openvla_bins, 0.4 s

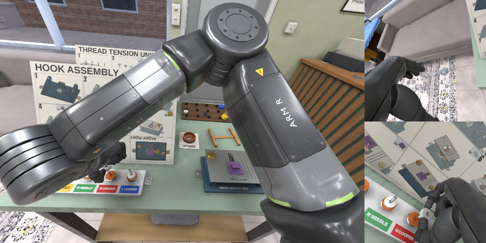R -203 128 370, -8 76 64, -3 -65 76, 8, tips 18 30 106, 18 63 108, 6 44 66, -10 42 60, -22 41 54. L -495 26 70, -8 76 64, 48 59 -65, 96, tips 15 12 123, 21 -106 124, 4 -106 125, -13 -107 122, -28 -104 102. Base. Head -29 32. Camera 416, 8 -76 -64

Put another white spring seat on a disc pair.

128 132 132 128 128 128 13 128 128 128 128 128 128 128 128 128 128 128 128 128 128 128 128 128 128 128 128 128 255 128 128 128 128 128 128 128 128 128 128 128 128 128 128 128 128 128 128 128 128
